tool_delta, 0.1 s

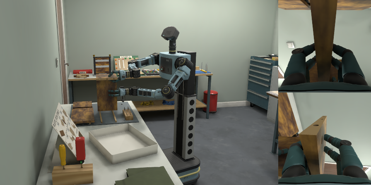R -243 424 2236, -99 10 -10, -9 -99 -4, 9, tips 19 -21 130, 19 3 129, -19 2 129, -19 -22 130. L -254 575 2291, -98 0 -19, 19 -1 -98, 8, tips 19 9 130, 19 -16 130, -19 -16 130, -19 9 131. Base. Camera 759, 0 24 97, 100 0 0

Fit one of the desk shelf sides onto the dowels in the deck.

R500493500500500500491t500533483i499460461m499461461r499548463 L499500500500500500492t500468477i500547458m500546463r500456461 B500500500
